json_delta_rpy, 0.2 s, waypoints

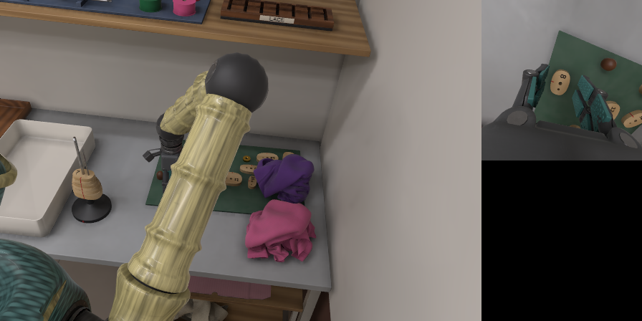R 710 -123 85, -1 3 -100, 99 16 0, 55. Base. Camera -204 -416 1058, 74 6 -67, 15 -99 8

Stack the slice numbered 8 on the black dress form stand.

{"arm": {"position": {"x": 2.9, "y": -5.6, "z": -18.0}, "rotation": {"roll": -1.3, "pitch": -0.4, "yaw": 0.2}}, "base": {"forward": 0.6, "left": 0.1, "turn_left": 0.0}}
